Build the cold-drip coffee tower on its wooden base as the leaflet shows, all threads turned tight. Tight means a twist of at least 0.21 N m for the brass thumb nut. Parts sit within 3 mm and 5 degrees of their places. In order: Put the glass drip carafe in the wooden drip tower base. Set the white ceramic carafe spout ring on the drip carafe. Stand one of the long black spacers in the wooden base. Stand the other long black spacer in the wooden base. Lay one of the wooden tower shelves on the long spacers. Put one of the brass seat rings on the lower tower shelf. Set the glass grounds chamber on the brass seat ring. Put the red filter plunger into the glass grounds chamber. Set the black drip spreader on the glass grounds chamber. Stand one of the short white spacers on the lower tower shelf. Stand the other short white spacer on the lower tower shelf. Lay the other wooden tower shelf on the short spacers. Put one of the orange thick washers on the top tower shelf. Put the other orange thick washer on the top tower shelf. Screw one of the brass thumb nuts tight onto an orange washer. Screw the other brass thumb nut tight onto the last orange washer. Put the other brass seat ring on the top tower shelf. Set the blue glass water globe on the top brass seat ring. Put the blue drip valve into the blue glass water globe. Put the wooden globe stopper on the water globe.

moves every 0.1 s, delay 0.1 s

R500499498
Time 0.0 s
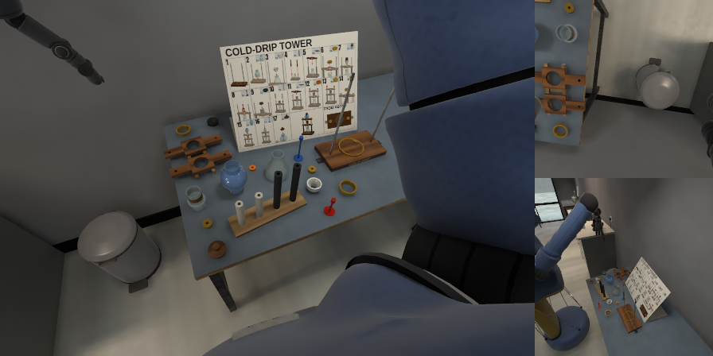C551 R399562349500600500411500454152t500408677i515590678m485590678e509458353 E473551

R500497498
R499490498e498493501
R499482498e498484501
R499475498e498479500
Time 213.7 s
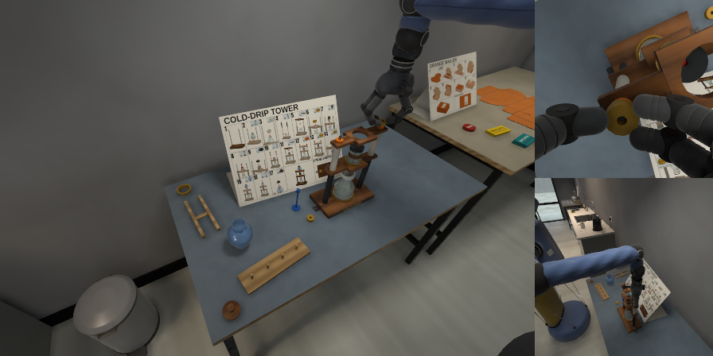C543 R599610432500600500401500517018t500475659i515516659m485516659e650513338 E490543

R497499499501547500500e499502502
R498499499500547500500e498502503
R498499499500547499500
R497499499500547499500e498503503
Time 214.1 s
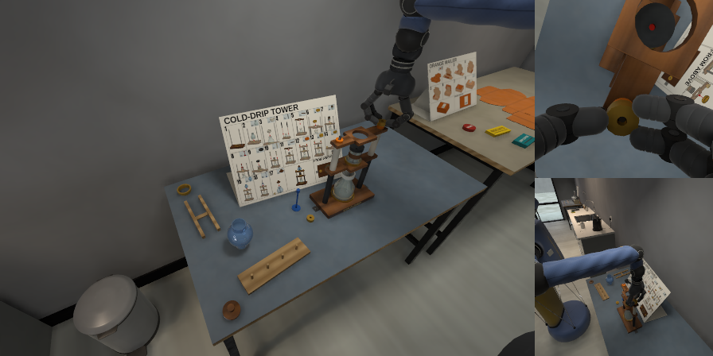C543 R599610432500600500436500577018t500475659i515516659m485517659e651514338 E490543

R498499499500547500500e498501502
R498499499500547500500e498500502
R498499498500548499500
R498499498500548499500e499503502
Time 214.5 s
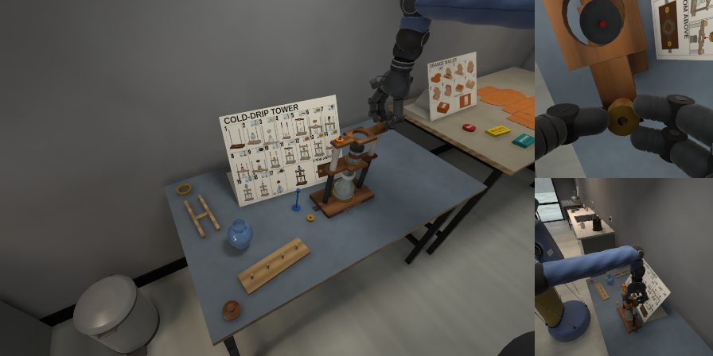C543 R599610432500600500502500600018t500476659i515517660m485517659e651514338 E490543

R498499499500546499500e498501502
R498499499500531500500
R498499499500513500500
hold
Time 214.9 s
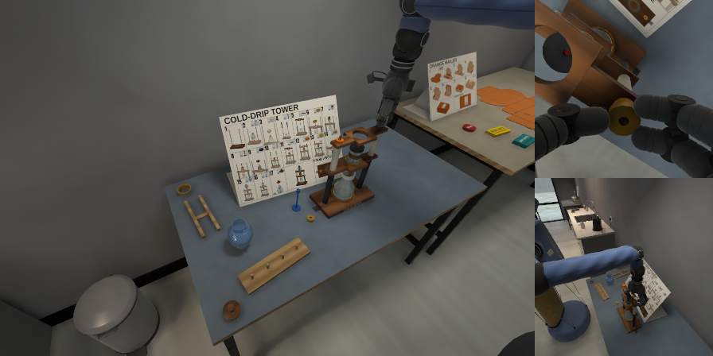C543 R600610432500600500553500585018t500477659i515518660m485518660e651514338 E490543

hold
R496499498500497500500i500497499m500498500e497496501
R495500497500494500500t500502499i500499500m500499500e496492500
R495499497500489500500t500499500i500500499m500501500e495490500
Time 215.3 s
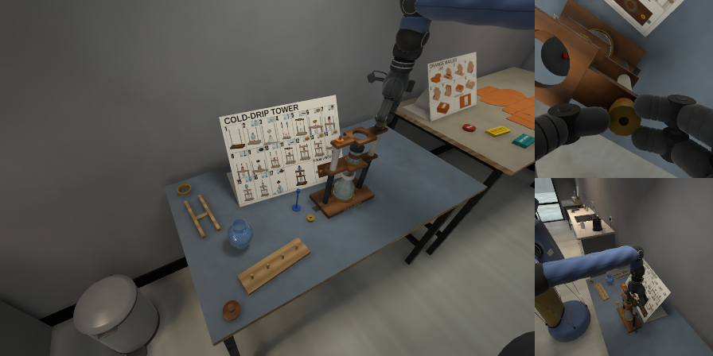C543 R599610432500600500552500586019t500477659i515518660m485519660e650511337 E490543

R496500498500482500500t500497500i500501500m500501500e495492501
R497500498500470500500t500496500i500502499m500502499e496494501
R498499498500459500500t500495500i500504500m500502499
R499499498500453500500t500497500
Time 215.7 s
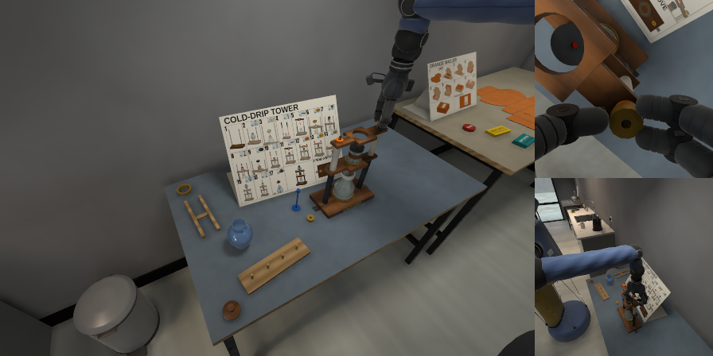C543 R599610431500600500519500598024t500474659i515520660m485522660e649508336 E490543

R500498499500452500500m500501500e496495502
R500498499500452500500
R499497499500453500500i500502500m500501500e494493502
R500499499500453500500t500501500
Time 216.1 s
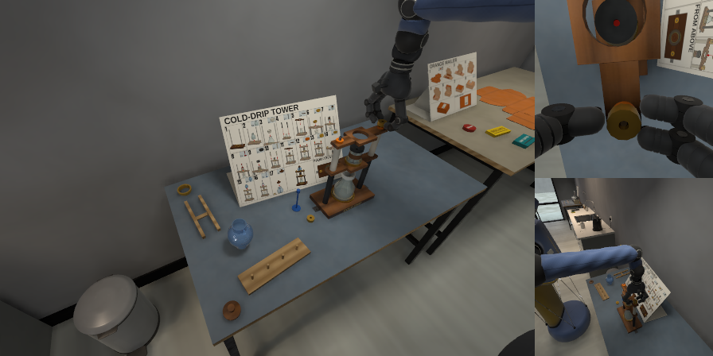C543 R599611431500600500449500586028t500472659i515523660m485523660e648505336 E490543

R500498500500454500500t500502500m500501500
R500499499500456500500
R499498499500456500500
R499498499500454500500
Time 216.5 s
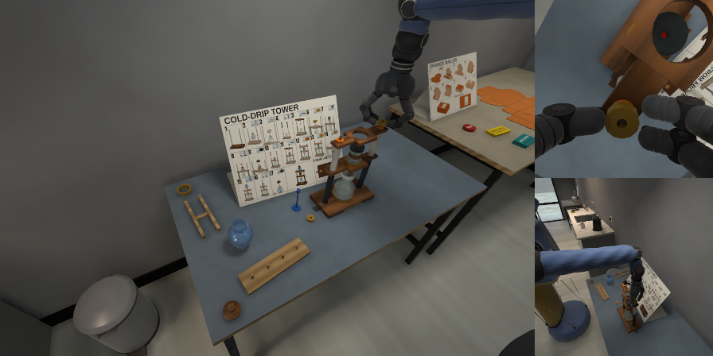C543 R599611432500600500406500534029t500473659i515524660m485524660e647502336 E490543

R499499500500452500500e493493503
R498499500500451500500
R498498499500451500500e492491502
R499498499500451500500
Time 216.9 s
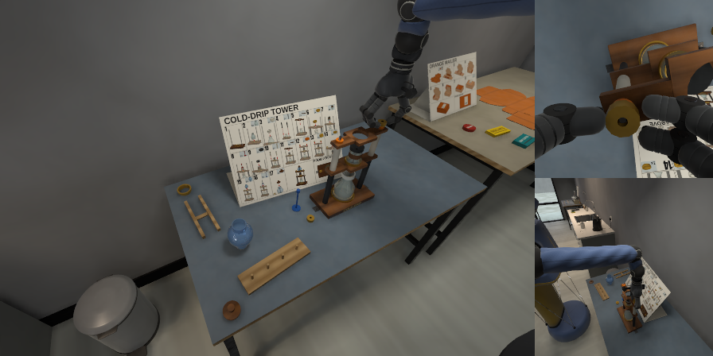C543 R599611432500600500407500463029t500473659i515524660m485524660e645498335 E490543

R499498499500450500500e491490502
R498498499500451500500
R498498499500452500500
R499499498500453500500
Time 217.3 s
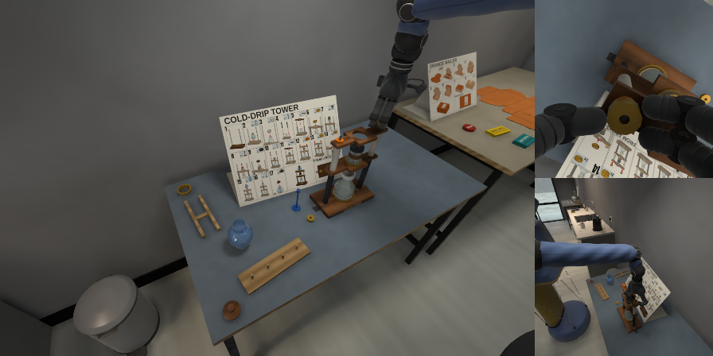C543 R599611432500600500457500410028t500474659i515524660m485524660e642493335 E490543

R499498499500453500500e496498502
R499498499500453500500e498502503
R498499498500453500500e499504503
R498499498500453500500e500504503
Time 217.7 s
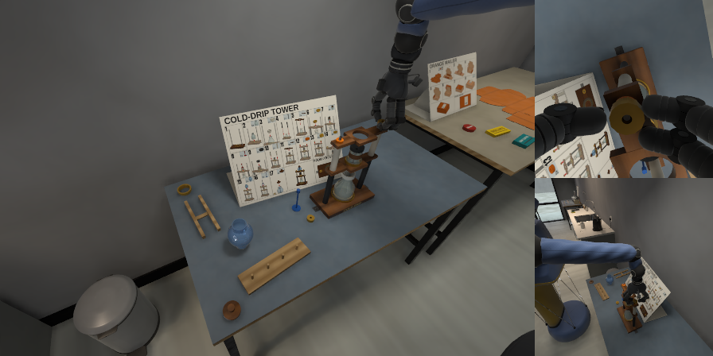C543 R599611432500600500527500404028t500474659i515524660m485524660e641492335 E490543

R499498498500453500500
R499498499500453500500e499503502
R498498498500453500500e501506503
R499499498500453500500
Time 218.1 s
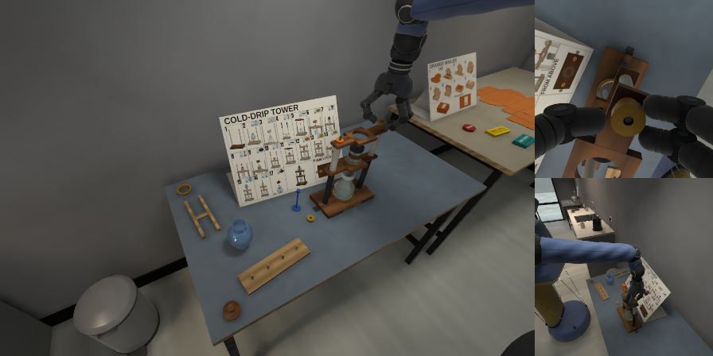C543 R598611432500600500584500445028t500474659i515525660m485524660e641492335 E490543

R499499498500453500500e499502502
R499499498500453500500e501506503
R499498498500453501500e501505503
R499498498500455500500e499503503
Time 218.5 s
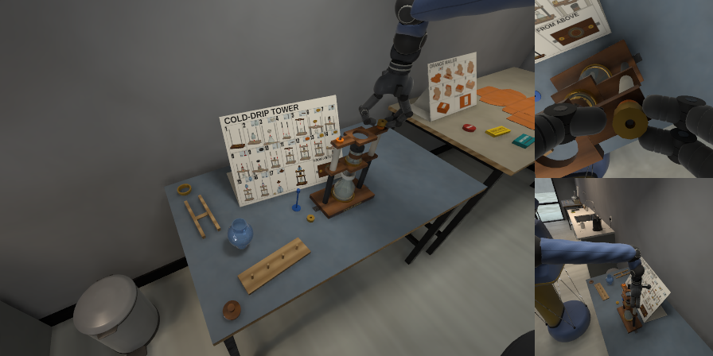C543 R598612432500600500599500513028t500474659i515525660m485524660e641492335 E490543

R499498498500471500500
R499498499
hold
R499499499500500500500
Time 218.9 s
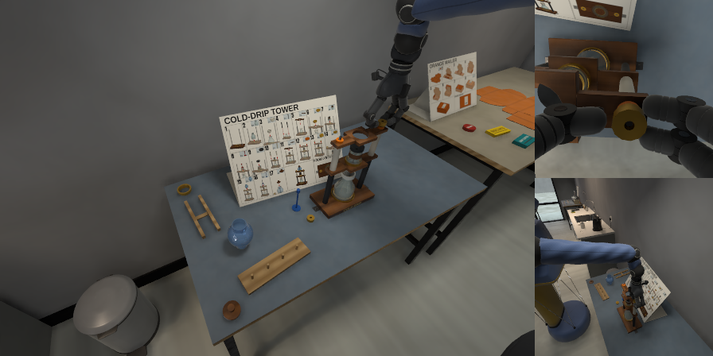C543 R598611432500600500589500546028t500474659i515525660m485525660e641492335 E490543

hold
R499498498t500504500i500497500m500497500
R499498498500503500500t500505500i500495500m500495500e501508504
R499498499500507500500t500505500e504513505
R499499499500511500500t500500499i500500499m500499499e506517506
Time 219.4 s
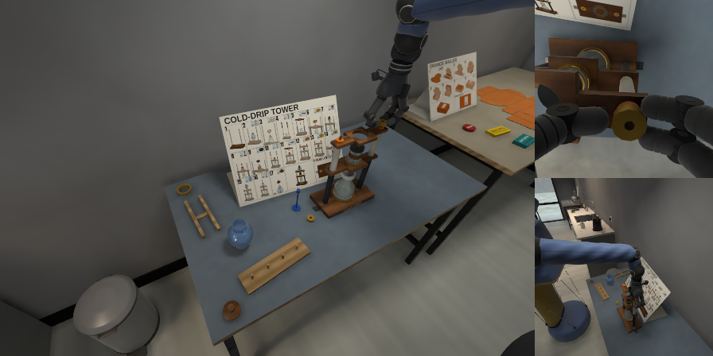C543 R599611432500600500590500544023t500477659i515522660m485523660e642494335 E490543

R499498498500515500500t500503497i500497498m500496498
R499498498500528499500t500508495i500493497m500492496
R498498499500542499500t500512494i500490496m500489495
R498498499500548500500
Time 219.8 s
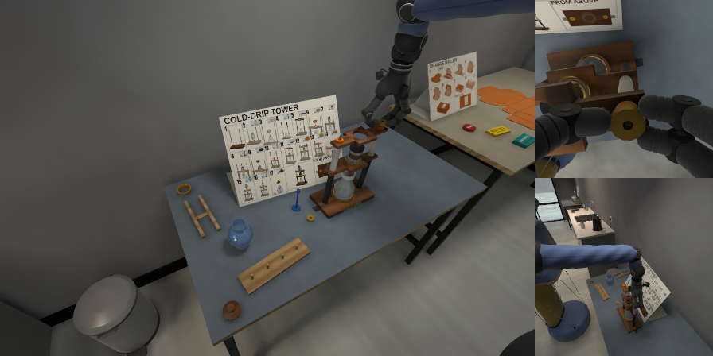C543 R599612432500600500599500511019t500479657i515521659m485522660e645499336 E490543

R498498498501549500500i500490496m500488495
R499498498501548499500t500509496i500491497m500490496e503511503
R498498498500546500500t500508496
R498498498500544500500t500507496i500493497m500492497e499505504
